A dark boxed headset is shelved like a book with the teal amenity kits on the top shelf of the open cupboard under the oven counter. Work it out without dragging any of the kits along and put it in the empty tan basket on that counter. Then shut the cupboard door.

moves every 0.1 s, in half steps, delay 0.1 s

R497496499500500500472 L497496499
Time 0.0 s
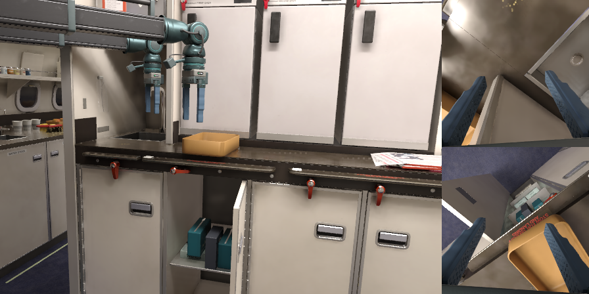C509 R480523502500600500447500585080e458460489 L435523576500600500447500585080e413460561

R504496498503496497500 L487496490501502497500
R514496496506488493500 L471496478
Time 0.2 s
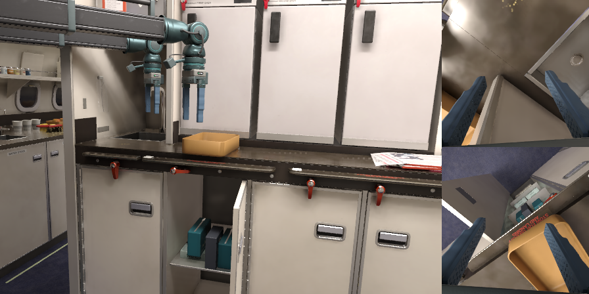C509 R480523502500600500447500585080e458460489 L435523575500600500447500585080e413460561

R523494492509480490500 L458494457504506494500
R530492494510474487500 L456494443505510491500
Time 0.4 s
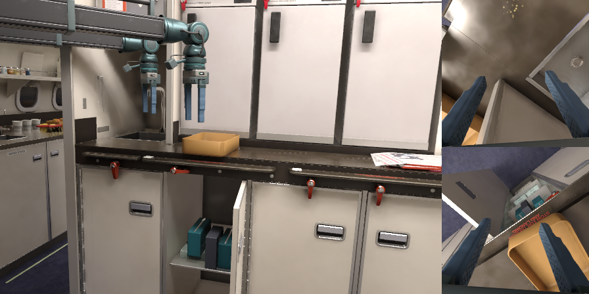C509 R482523502503600502443500582059e458460488 L431523573501600501448500585080e410460559

R533492495511470484500 L465494428505512487500
R532490497513470484500 L482494417506512484500
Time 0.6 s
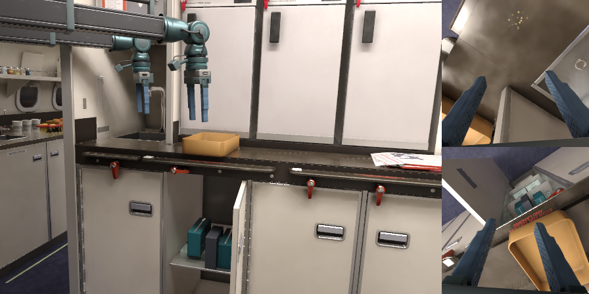C509 R485523501507600506435500576052e459460485 L427523566505600503452500588080e404460553

R526488500515470485500 L496492410508514483500
R523486503516468487500 L504490407508516483500
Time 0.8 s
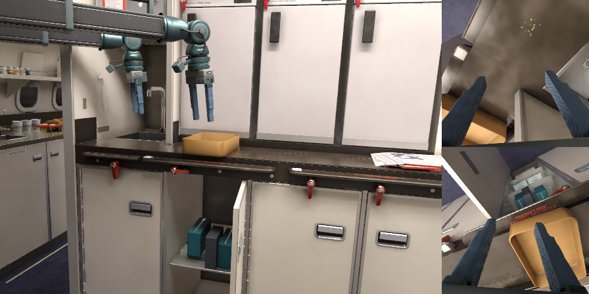C509 R489522501512599512427500568052e459460482 L426523557511599505456500590080e398460544

R518484505517468488500 L506490404508516483500
R512484508517470488500 L507488401506516484500
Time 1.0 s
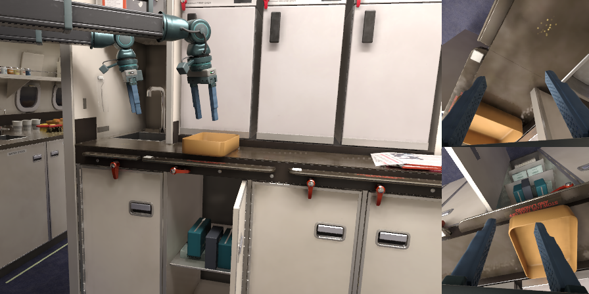C509 R491521502514597520419500559052e460460479 L427522547517598507461500592080e394460534

R507482510517470488500 L509486398505516482500
R504480509519470489500 L507486395505516481500
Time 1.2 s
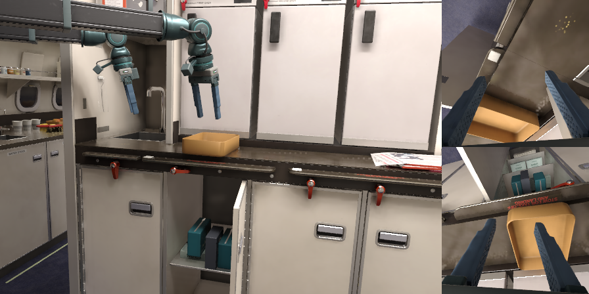C509 R492520503516595527413500550052e460460475 L428521537523597509467499594080e390460524

R499478509520470491500 L507484395504514483500
R493478509518470492500 L508484397504514483500
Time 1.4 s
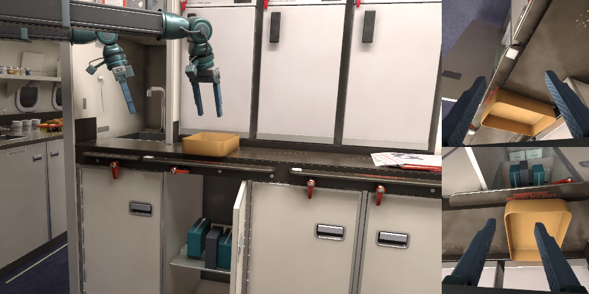C509 R493518504515592536408500540052e460460472 L429520526530595509472500596080e386460514

R491480508517472495500 L505484406504514483500
R488482507514478496500 L503486420503512486500
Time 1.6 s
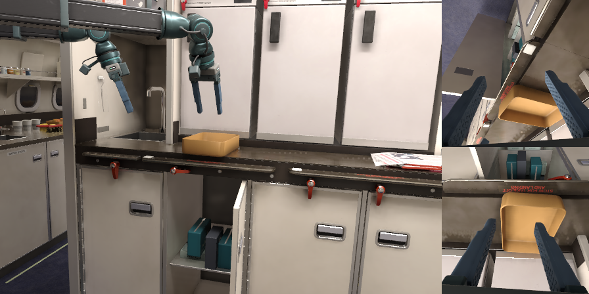C509 R492516505513589543404500529052e461460469 L430518515536593509477499597080e383460505

R489486505510486498500 L501490447501508491500
hold
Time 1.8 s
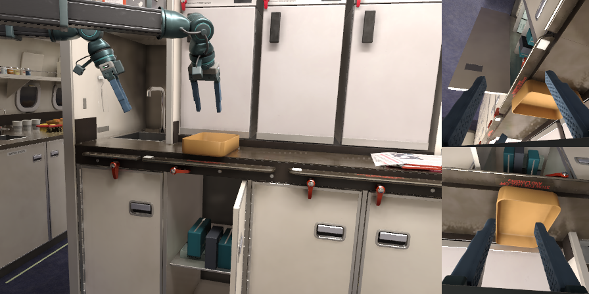C509 R491515506511587548403500522052e461460466 L431517507541591509481499598080e380460498

L498496496
R498496501500500500500
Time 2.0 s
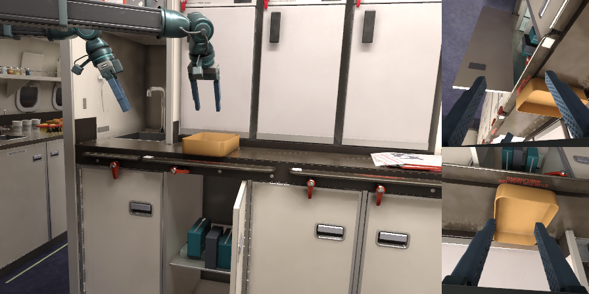C509 R491515506510587549402500521052e461460465 L431517506541591508481500598080e380460496

hold
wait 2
L496498500
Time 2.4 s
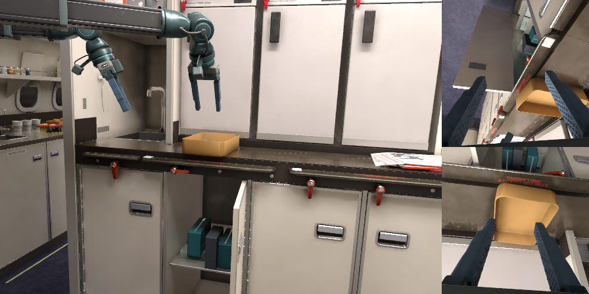C509 R491515506510586549402500521052e462460465 L431517506542591508481500598080e380460496

R497496499
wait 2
R497498499
R497502499 L497502499
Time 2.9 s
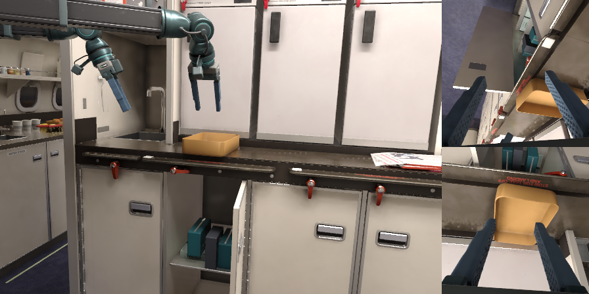C509 R491515506510587549402500521052e462460465 L430517506541591508481500598080e379460496

R498508501e500512500 L497508499e500512500
R498514501e500520500 L497516499e500520500
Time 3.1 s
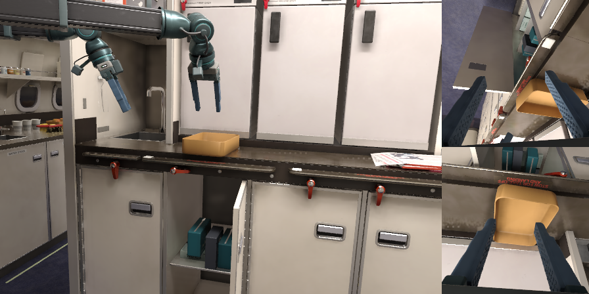C509 R491515506510587549402500521052e462460465 L430518506542591508481500598080e379460496

R497522499e500526500 L497522499e500526500
R497528499e500532500 L497530499e500532500
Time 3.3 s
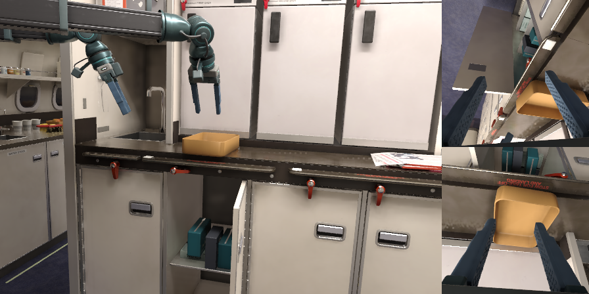C509 R491517506510587549402500521052e462462465 L430520506542591508481500598080e379462496

R497536499e500538500 L497536499e500538500
R497542499e501542502 L497542499e503542501
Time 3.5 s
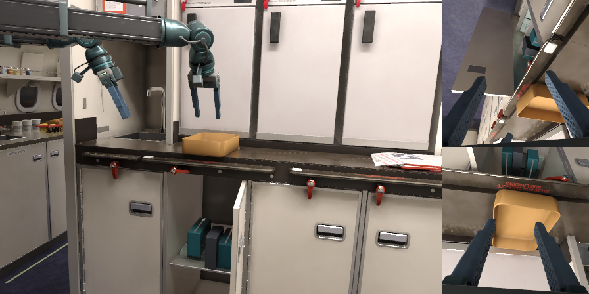C509 R491521506510587549402500521052e462465465 L430523506542591508481500598080e379465496

R497546499e502546504 L498548501e503546501
R498552501e502546506 L498552501e507546501
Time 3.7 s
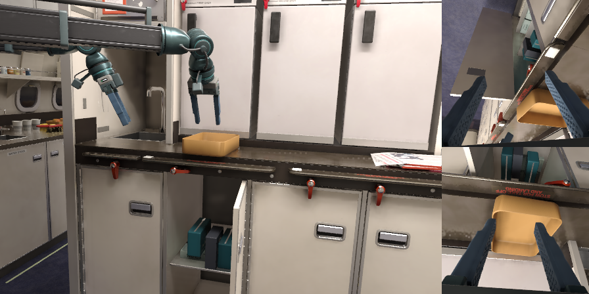C509 R491526505510587549402500521052e462470465 L430528506542591508481500598080e379470496

R498554501e502546510 L498556501e508546503
R496554502e501546506 L496554500e505546502
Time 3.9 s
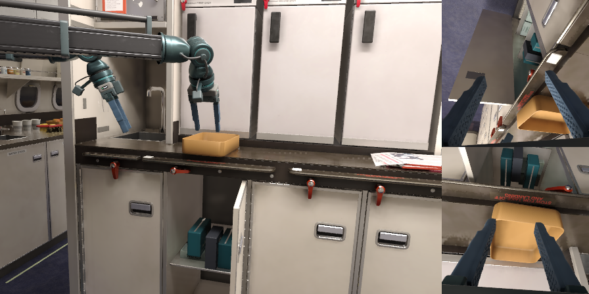C509 R491531506510587548402500521052e462475466 L430534506541591508481500598080e380475496

R497552499e501546502 L496554500e503546501
R497550499e500546500 L497550499e500546500
